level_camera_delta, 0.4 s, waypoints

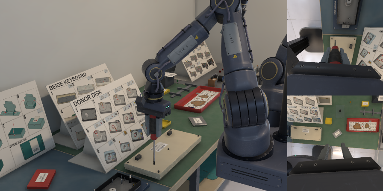R 344 291 1617, -36 92 16, 40 -1 92, 38. L 23 565 1187, 0 100 0, -81 0 59, 29. Base. Camera 754, -1 34 94, 100 2 0

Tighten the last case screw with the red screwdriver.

R500500500500500500500 L515503491500447500471 B500500500
